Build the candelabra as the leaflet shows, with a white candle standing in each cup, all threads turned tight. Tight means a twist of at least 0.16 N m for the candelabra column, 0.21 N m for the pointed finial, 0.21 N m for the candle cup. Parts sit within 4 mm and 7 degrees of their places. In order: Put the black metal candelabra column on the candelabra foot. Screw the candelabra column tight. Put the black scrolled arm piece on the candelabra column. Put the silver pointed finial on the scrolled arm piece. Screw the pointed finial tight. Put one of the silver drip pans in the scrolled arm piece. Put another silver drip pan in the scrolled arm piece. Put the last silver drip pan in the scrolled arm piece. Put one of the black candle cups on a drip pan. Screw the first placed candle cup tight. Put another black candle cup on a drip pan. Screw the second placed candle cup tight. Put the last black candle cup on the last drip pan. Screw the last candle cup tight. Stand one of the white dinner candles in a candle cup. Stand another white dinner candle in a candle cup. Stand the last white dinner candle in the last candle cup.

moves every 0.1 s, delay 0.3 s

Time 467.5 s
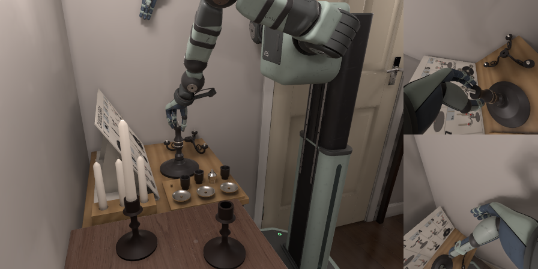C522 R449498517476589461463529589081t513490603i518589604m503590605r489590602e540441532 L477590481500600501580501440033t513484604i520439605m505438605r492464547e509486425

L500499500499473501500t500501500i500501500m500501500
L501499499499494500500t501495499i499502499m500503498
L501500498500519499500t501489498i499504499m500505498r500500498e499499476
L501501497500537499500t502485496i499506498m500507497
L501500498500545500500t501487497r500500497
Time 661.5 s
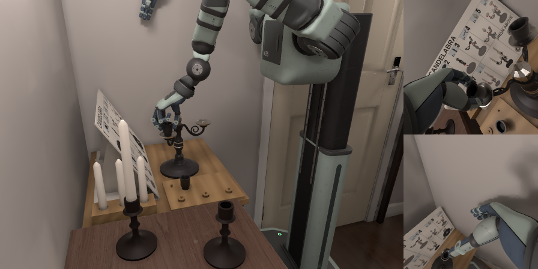C522 R449498517476589461463529589081t513490603i518589604m503590605r489590602e540441532 L471581459499600500599501515029t512480605i520438606m505439605r491467556e513477429

L502500499501546500500t501488498i499507499m500504499r500500497e511495463
L502499499501549500500t500490498m500504499
L501499500500552500500t500489497i499507498m500506498r500500498
L501500501500555500500t500488497i499509498r500500498
L501499500501557500500r500500498
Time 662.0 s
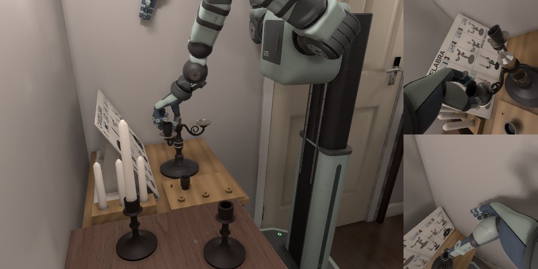C522 R449498516476589461463529589081t513490603i518589604m503590605r489590602e540441532 L471581459500600500590500457026t514478604i520439606m505440605r491466553e517475414

L501499500501558500500r500500498
L502499501500558500500r500500498
L502499501500558500500
L502499501500549500500t500492498i499505499m500504499
L503499500500528500500t500498500i500501500m500501500r500500501
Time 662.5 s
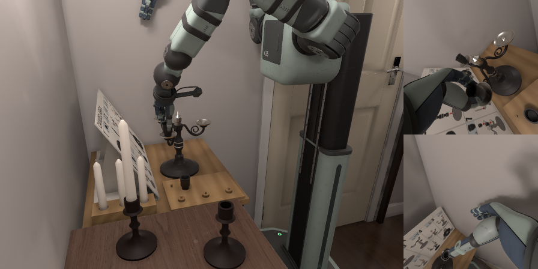C522 R449498516476589461463529589081t513490603i518589604m503590605r489590602e540441532 L471582459500600500512500401025t513478604i520440605m504440605r491466550e514482411

L503499500500501500500t500501500i500499500m500499500
L503499500500471500500i500499500
L503499500501451500500i500498500m500498500
L502499500501443500500t501500500i500498500m500498500
L501499500500442500500t501502500i500497500m500497500e513487484
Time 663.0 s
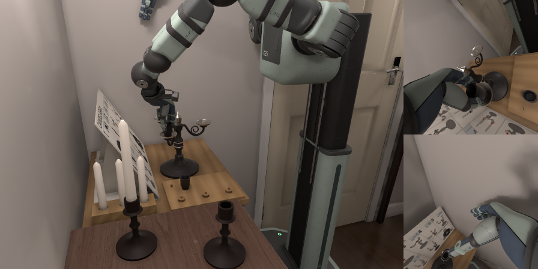C522 R449498517476589461463529589081t513490603i518589604m503590605r489590602e540441532 L471582459499600500484499401029t512481605i520440605m504440605r491466551e512484415

L500499500500442500500m500497500
L500499500500444500500
L500500501500447500500t500502500m500499500r500500502
L500499501499451501500t499498500i500502500m501501500r500500505
L501499501499453501500t499495500i500506500m501505500
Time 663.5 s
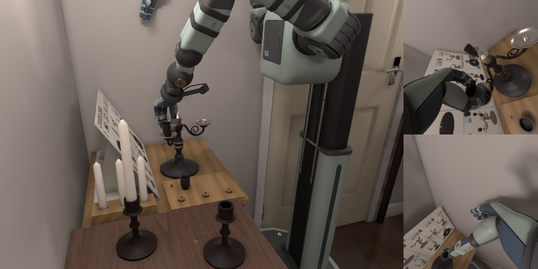C522 R449498517476589461463529589081t513490603i518589604m503590605r489590602e540441532 L471582459500600500576500435034t513483605i520436605m504435605r491466551e517477409

L500498501500453501500
L500498500500461501500t500495500i499500500m500505500
L501499499500479500500t501499500i499502500m500501500
L501500499499502500500t502493498i499505499m500502499r500500499
L501500498500525499500t502488497i500508498m500505498r500500497
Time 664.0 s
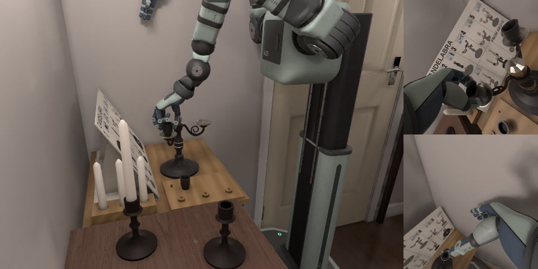C522 R449498517476589461463529589081t513490603i518589604m503590605r489590602e540441532 L471581460499600500599501511028t512480605i520439606m505439605r491466556e514474431

L501500498500540499500t502485496i500508498m500507498
L501500498501546500500t500488497m500506499r500500498
L502499499501548500500t500486496m500506498r500500498e508511452
L501499500501551500500r500500498
L501499500500555500500r500500498
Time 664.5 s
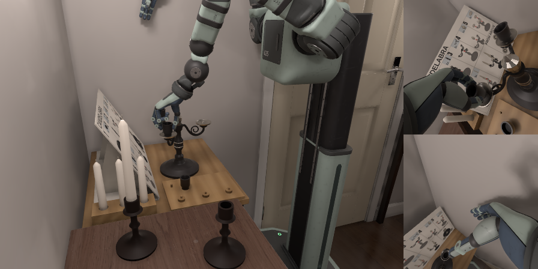C522 R449498517476589461463529589081t513490603i518589604m503590605r489590602e540441532 L471582459500600499597499477026t514478604i520441605m505440605r491466553e515474423

L501499500501557500500t499489497i499506499m500505499r500500498
L501499501501558500500t499491498m500504499r500499498
L502499501500558500500t500489498m500505499r500499498
L502500501500558500500t500487496i499507498r500499498
L502499500500545500500t500486496m500506498
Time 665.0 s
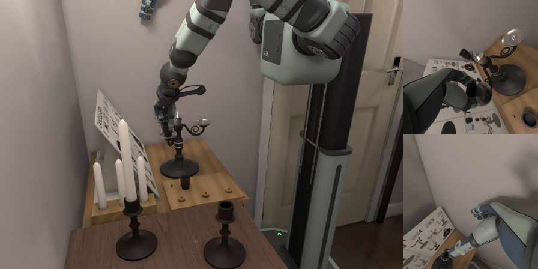C522 R449498517476589461463529589081t513490603i518589604m503590605r489590602e540441532 L471582459500600500528500404026t513478604i520440605m506439605r491466550e515481409

L502499500500523500500t500488497i499506499r500499499
Lt500489497m500504498r500499499
L503499500t500491498i499505499m500503499
hold
Lt500495499i500502500m500502500
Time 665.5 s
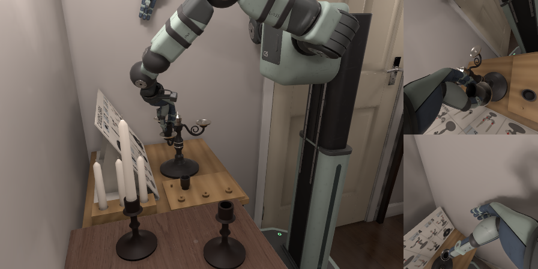C522 R449498517476589461463529589081t513490603i518589604m503590605r489590602e540441532 L471582459499600500467499406026t513479604i520441605m506440605r491464547e510487417

Lt501500500i501500500m500501500
L502499500501488500500i500499500m500499500
L502500500501466500500t501500500
L502499500500450500500t501500500i500498500m500499500
L502499500500443500500t500501500m500499500e516484478
L501499500500442500500t500503500i500497500m500497500
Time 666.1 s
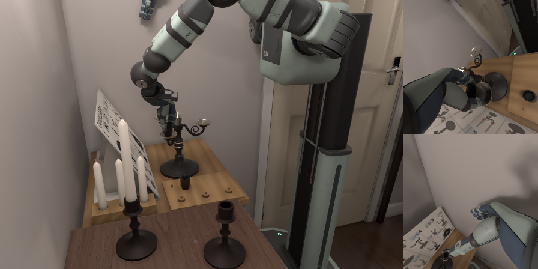C522 R449498517476589461463529589081t513490603i518589604m503590605r489590602e540441532 L471582459500600500479500402029t512480605i520440605m506438605r491464547e512485413

L500499500500443501500
L499499501499445501500t500502500
L500499501500448500500t500502500r500501502e496491525
L500499501500450501500t500497500i500503500m500502500r500502509
L500499501500452501500t500495500i500506500m500505500
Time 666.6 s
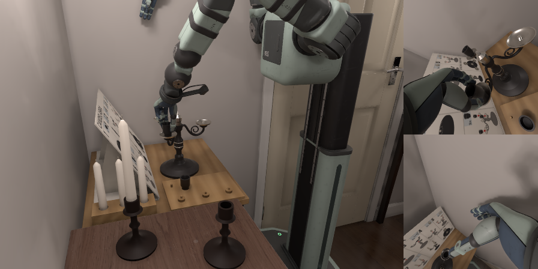C522 R449498516476589461463529589081t513490603i518589604m503590605r489590602e540441532 L471582459500600500572500431035t513483605i520436605m506435605r491464547e517477410

L500498501500454501500
L500498500499465500500t500496500i499500500m500505500
L501499499499482500500t500499500i499502500m499500500
L501500498500506500500t501494498i499505499m499502499r500500499
L501500498500529500500t502488497i499508498m500505498r500500497
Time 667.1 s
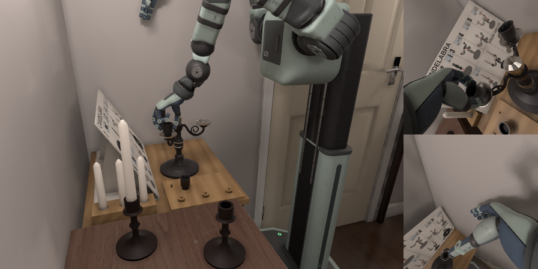C522 R449498517476589461463529589081t513490603i518589604m503590605r489590602e540441532 L471582460499600500600501508028t512480605i521440606m506439605r491466556e514474432

L501500498500543499500t502485496i499508498m500507498
L501500498500547500500t501487497m500505499r500500498e508507446
L501499499501548500500t500486496r500500498
L501499500501551500500r500500498
L501500500501555500500m500506498r500500498
